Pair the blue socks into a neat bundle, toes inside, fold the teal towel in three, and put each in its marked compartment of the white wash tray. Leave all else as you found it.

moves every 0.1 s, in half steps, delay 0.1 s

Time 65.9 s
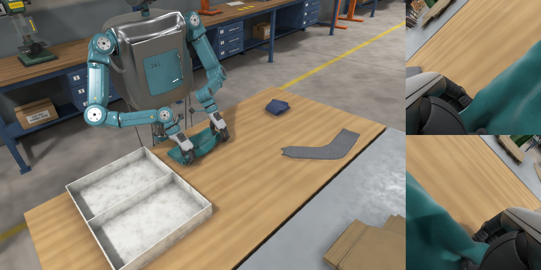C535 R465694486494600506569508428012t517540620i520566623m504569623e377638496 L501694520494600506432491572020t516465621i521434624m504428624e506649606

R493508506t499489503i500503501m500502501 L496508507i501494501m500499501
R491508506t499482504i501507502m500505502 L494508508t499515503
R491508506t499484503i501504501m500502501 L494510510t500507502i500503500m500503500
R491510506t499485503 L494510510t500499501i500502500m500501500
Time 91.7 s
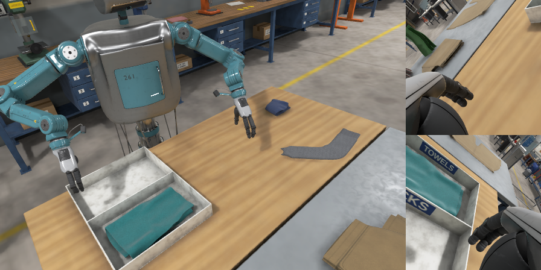C535 R373666428500600500541500409059t515510625i521584626m504584625e299608486 L528666496500600500459500591096t515512623i521394624m504394626e527623591

hold
R502500500
hold
hold
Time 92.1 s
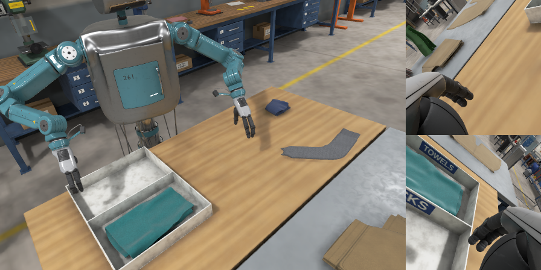C535 R372666427500600500541500409059t515510625i521584626m504584625e299608486 L528666496500600500459500591096t515512623i521394624m504394626e526623591

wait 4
L502500500
L507500502
L518500508502498500500e495504505
L532502513502496501500e492510508
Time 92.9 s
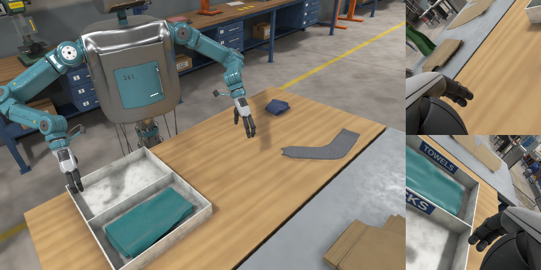C535 R372666427500600500541500409059t515510625i521584626m504584625e299608486 L529666496500600500459500591096t515512623i521394624m504394626e527623591

L544504518502496501500e489512513
L556506528502496501500e488510517
L565506538503494503500e485512522
L574508550503492503500e484512527
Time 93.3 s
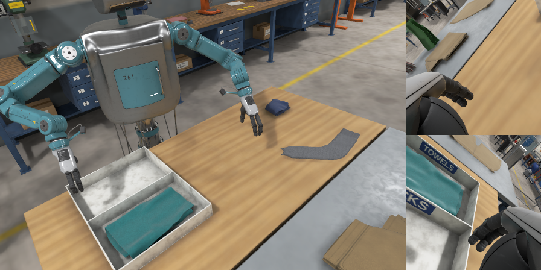C535 R372666427500600500541500409059t515510625i521584626m504584625e299608486 L537667500499600502457498590096t515512623i521394624m504394626e525625594

L581508565505492503500e480512529
L587510580505490503500e477512534
L589510594503490503500e476510537
L587510606501488504500e475508541
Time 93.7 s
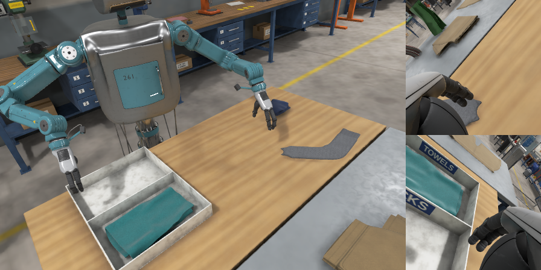C535 R372666427500600500541500409059t515510625i521584626m504584625e299608486 L554668513496600504452495587096t515512623i521394624m504394626e520628600

L584508619500488502500e473506543
L579508631500488500500e472502544
L570504635500488500500e472498544
L560500638500486498500e473496543
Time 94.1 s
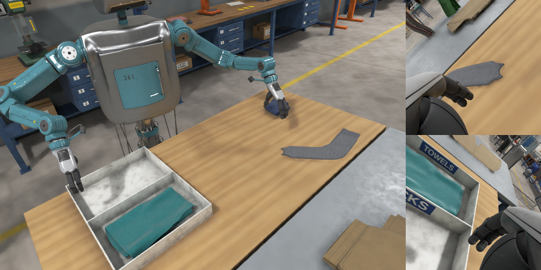C535 R372666427500600500541500409059t515510625i521584626m504584625e299608486 L572670538494600503445494583096t515512623i521394624m504394626e515629609

L551496634499488496500e473494542
L543492627499488494500
L532490616499490494500
L524490599501492494500
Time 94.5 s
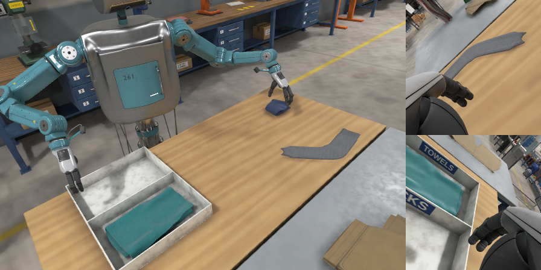C535 R372666427500600500541500409059t515510625i521584626m504584625e299608486 L584669566495600501437497578096t515512623i521394624m504394626e509628618

L517490580501492494500
L510492559501494496500
L505494536
L503496514
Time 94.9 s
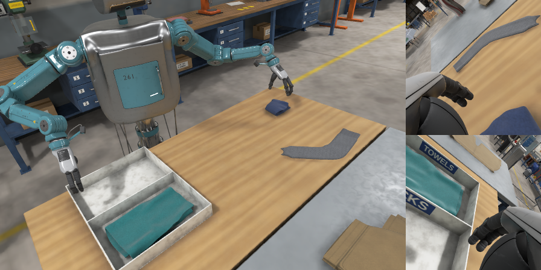C535 R372666427500600500541500409059t515510625i521584626m504584625e299608486 L588668584499600500433500574096t515512623i521394624m504394626e506626623

hold
hold
L500500500
hold
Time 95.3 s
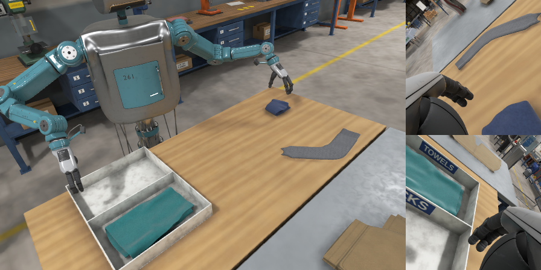C535 R372666427500600500541500409059t515510625i521584626m504584625e299608486 L588667586500600500433499574096t515512623i521394624m504394626e506626623

hold
hold
hold
L498500499
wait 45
L504528501500498498500
L507556502
